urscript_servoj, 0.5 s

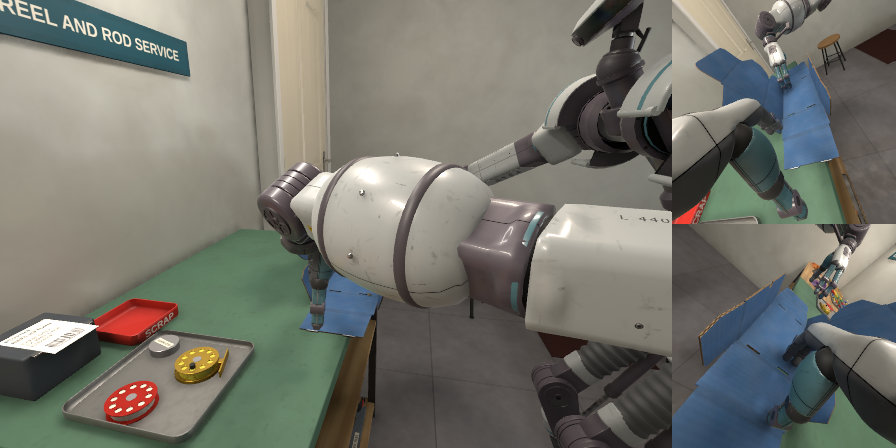R joints 77 46 -53 103 85 -66 -49, 696 -126 843, 16 1 -99, 3 100 2, 89, tips 19 2 153, 29 111 154, 6 111 154. L joints 87 64 -62 99 108 -63 -52, 689 292 907, 3 -8 -100, -23 97 -8, 119, tips 21 17 150, 30 -130 153, 6 -134 153. Torso joints 424. Base. Camera 518 856 1211, 23 -94 -27, -97 -23 -1
servoj([1.3352, 0.8027, -0.9324, 1.7930, 1.4802, -1.1546, -0.8507]) # right
rq_move(64) # right
set_thumb([0.019, 0.002, 0.153]) # right
set_index([0.029, 0.111, 0.154]) # right
set_middle([0.006, 0.111, 0.154]) # right
servoj([1.5123, 1.1183, -1.0781, 1.7347, 1.8851, -1.0917, -0.9113]) # left
rq_move(0) # left
set_thumb([0.021, 0.017, 0.150]) # left
set_index([0.030, -0.130, 0.153]) # left
set_middle([0.006, -0.134, 0.153]) # left
set_torso([0.424])
set_base([0.000, 0.000, 0.0000])

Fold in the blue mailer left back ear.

servoj([1.3143, 0.7967, -0.9373, 1.7664, 1.4846, -1.1357, -0.8854]) # right
rq_move(68) # right
set_thumb([0.021, 0.004, 0.153]) # right
set_index([0.030, 0.111, 0.155]) # right
set_middle([0.006, 0.112, 0.154]) # right
servoj([1.6450, 0.8140, -1.1211, 1.2571, 1.8763, -1.3746, -1.2539]) # left
set_thumb([0.021, 0.021, 0.147]) # left
set_index([0.030, -0.137, 0.150]) # left
set_middle([0.006, -0.138, 0.150]) # left
set_torso([0.423])
set_base([0.000, 0.000, -0.0001])
